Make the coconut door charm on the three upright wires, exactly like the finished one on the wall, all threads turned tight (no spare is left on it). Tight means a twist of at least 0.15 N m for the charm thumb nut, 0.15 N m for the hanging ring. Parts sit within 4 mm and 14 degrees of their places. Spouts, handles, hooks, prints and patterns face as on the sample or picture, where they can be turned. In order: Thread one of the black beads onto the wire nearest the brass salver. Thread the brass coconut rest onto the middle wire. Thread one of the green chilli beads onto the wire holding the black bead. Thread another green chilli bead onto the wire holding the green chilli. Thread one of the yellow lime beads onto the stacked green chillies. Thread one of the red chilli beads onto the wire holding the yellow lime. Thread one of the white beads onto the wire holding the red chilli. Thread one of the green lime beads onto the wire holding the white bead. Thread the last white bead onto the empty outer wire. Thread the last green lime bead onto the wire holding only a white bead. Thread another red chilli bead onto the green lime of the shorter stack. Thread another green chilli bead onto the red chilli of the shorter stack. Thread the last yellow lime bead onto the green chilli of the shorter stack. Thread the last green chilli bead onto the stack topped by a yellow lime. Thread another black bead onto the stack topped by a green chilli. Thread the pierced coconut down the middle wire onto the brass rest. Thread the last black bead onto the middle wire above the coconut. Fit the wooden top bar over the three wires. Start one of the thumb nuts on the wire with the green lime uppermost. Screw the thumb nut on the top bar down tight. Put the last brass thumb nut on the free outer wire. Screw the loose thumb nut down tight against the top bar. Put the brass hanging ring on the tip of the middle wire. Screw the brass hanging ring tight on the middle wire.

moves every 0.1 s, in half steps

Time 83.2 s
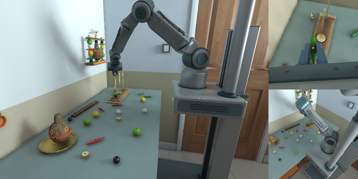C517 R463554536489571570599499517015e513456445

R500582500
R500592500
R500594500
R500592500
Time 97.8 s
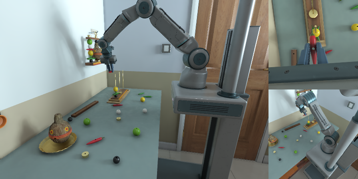C517 R459544525511591541597500474015e518449461

R529516575502534499500e476530532
R516528541502518499500
R508520514500508500500
R503508503
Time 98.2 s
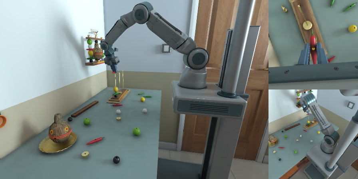C517 R464548536519590538590499457015e514454466

R501502502500500500500
hold
hold
R500504500
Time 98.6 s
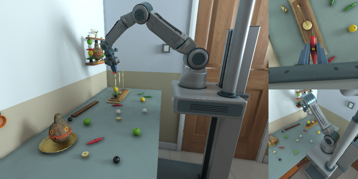C517 R464548536519590538590499457015e514454466

R500508500
R499512498
R500512500
R500510500
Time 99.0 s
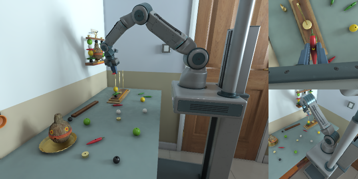C517 R464550536519590538590499457015e514455466

R500508500
hold
hold
hold
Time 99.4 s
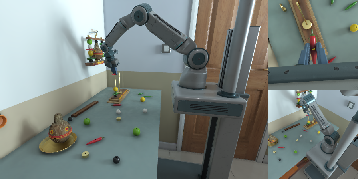C517 R464551536519590538590499457015e513455466

R500524500
R500554500
R500586500
R500600500
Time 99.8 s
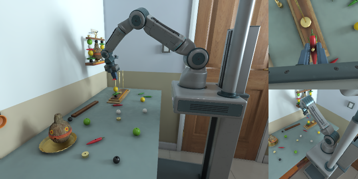C517 R464565536519590538590499457015e510460467

R500588500
R500564500
R500534500
hold
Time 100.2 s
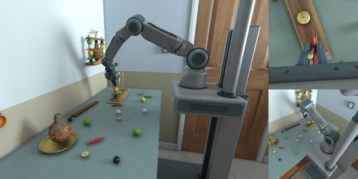C517 R464577536519590538590499457015e505469469

hold
hold
R500498500500500500515
hold
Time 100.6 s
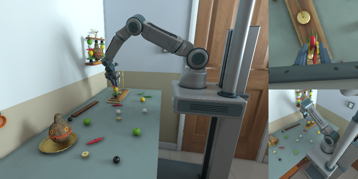C517 R464576536519591538590499457030e505468469

hold
hold
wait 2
R494486485500500500518e501494481
R485468465
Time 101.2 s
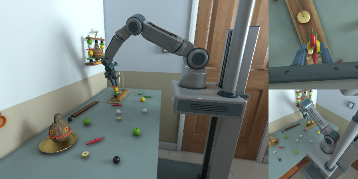C517 R463575535519591538590499457031e505468468

R482456432
R486458410
R506488394
R526524386
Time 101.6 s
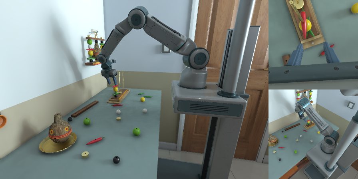C517 R462569514519590538590499457048e508461456

R538548384500500500500
R540556388
R540562390e502514424
R537568393
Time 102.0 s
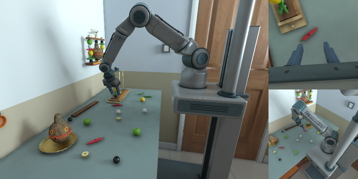C517 R470582490518590539590500457048e509462440

R535572400
R532572413
R525558436
R515540458
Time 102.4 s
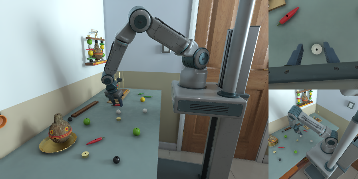C517 R476595473519590539590500457048e509468428

R506522479
hold
hold
hold
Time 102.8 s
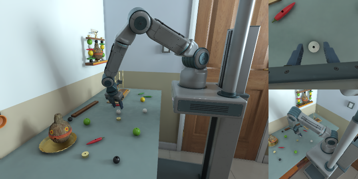C517 R477597472519590538590500457048e508470426

R500520500
R500540500
R500548500
R498540501
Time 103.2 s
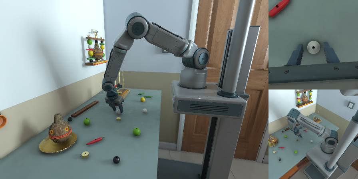C517 R477605472519590538590499457048e506476426

R500524500
hold
hold
hold
R500500500500500500474
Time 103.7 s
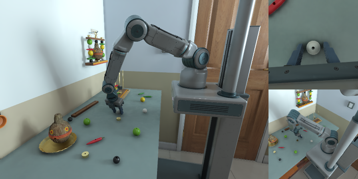C517 R477607472519590538590499457048e505478426

hold
hold
hold
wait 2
R500478500
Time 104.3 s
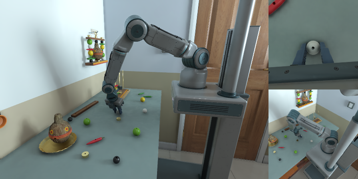C517 R477607472519590538590499457030e505478426

R499452502
R496422516e527442507
R495404533e532432516
R491392547
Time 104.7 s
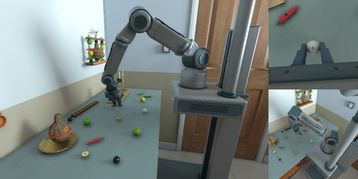C517 R476592475518591538590500457030e510467428

R489390560
R486392565
R485394567
R486400573
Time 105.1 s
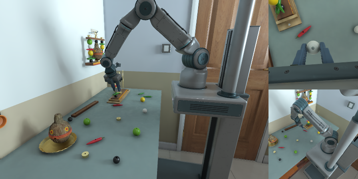C517 R473569488519591538590500457030e517452437

R485406582
R481414591e516476545
R479424598e505486546
R477436603e497496553
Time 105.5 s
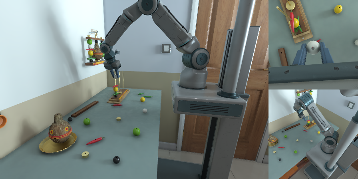C517 R470552504519591538590499457030e520447448

R476448609e489506560
R477476611e479522563
R479502604e472534561
R484522574
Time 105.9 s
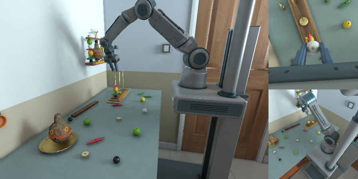C517 R465543527519591538590499457030e516451461

R491528540
R498520513
hold
hold
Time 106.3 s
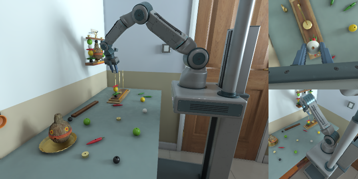C517 R463548535519590538590499457030e514454465

hold
R500500500
R500504500
R500508500
R499510498
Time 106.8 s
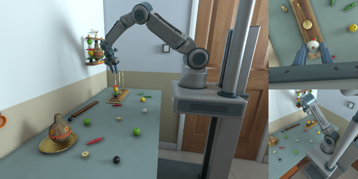C517 R463549535519590538590499457030e514454465

R500512500
R500512500
R500508500
hold
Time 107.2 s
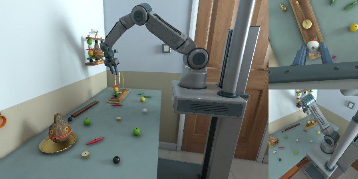C517 R463551535519590538590499457030e513456465

hold
R500520500
R500546500
R500574500
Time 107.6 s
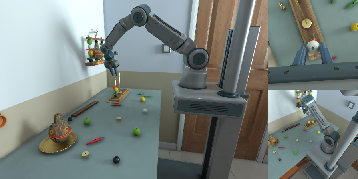C517 R463556535519590538590499457030e511458465

R500586500
R500576500
R500554500
R500526500
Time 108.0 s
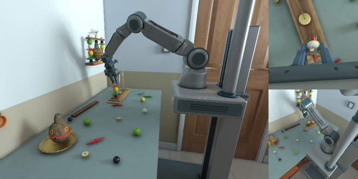C517 R463571535519590538590499457030e506466467

R500508500
hold
hold
R500500500500500500516
hold
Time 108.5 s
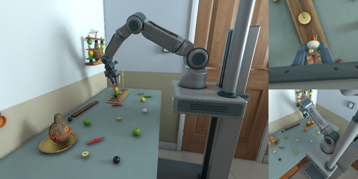C517 R463572535519590538590499457037e506466467

hold
hold
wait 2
R493482483500500500510
R483464463
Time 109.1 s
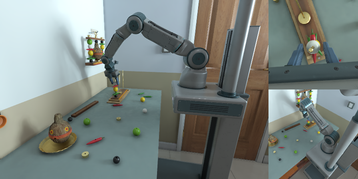C517 R463571534519590538590499457047e506466466

R471452431e508478452
R465456404e508482437
R463484384e503494432
R467516374e496510430
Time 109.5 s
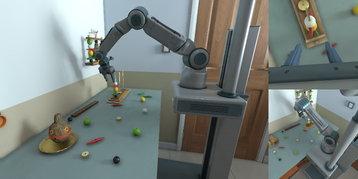C517 R456563515518590538590500457056e508462454

R468534372e492522431
R468538372e491528434
R468540372e491534436
R469542374e490540438
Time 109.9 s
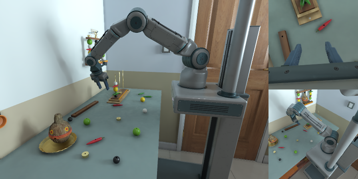C517 R449571488519590539590500457056e506468440

R469546374e491546442
R469548376e490554445
R470552378
R468556380
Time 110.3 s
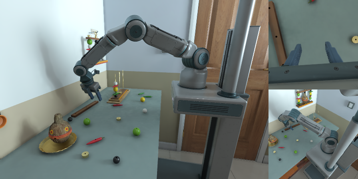C517 R443580464519590539590500457056e504480428

R470560386
R475562395
R482550420
R488536447
